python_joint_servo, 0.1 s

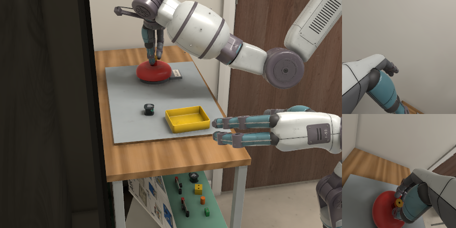R joints 42 -5 24 93 -60 -115 73, 614 -466 90, 0 1 -100, -50 -86 -1, 27, tips 21 34 153, 33 81 155, 9 80 155. L joints 9 23 11 121 63 -47 40, 627 240 242, 38 -86 -33, -92 -35 -16, 119, tips 21 13 152, 30 -130 154, 6 -130 154. Torso joints 554. Base. Camera 992 884 684, -27 -82 -51, -95 31 0
right.servo_j([0.726, -0.092, 0.413, 1.629, -1.041, -2.009, 1.273])
right.gripper.move(0.027)
right.move_thumb(0.021, 0.034, 0.153)
right.move_index(0.033, 0.081, 0.155)
right.move_middle(0.009, 0.080, 0.155)
left.servo_j([0.153, 0.410, 0.188, 2.109, 1.094, -0.823, 0.705])
left.gripper.move(0.119)
left.move_thumb(0.021, 0.013, 0.152)
left.move_index(0.030, -0.130, 0.154)
left.move_middle(0.006, -0.130, 0.154)
torso.move(0.554)
base.move(0.000, 0.000, 0.000)

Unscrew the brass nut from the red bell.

right.servo_j([0.723, -0.092, 0.411, 1.629, -1.038, -2.004, 1.268])
right.gripper.move(0.017)
right.move_thumb(0.021, 0.039, 0.153)
right.move_index(0.033, 0.076, 0.155)
right.move_middle(0.009, 0.076, 0.155)
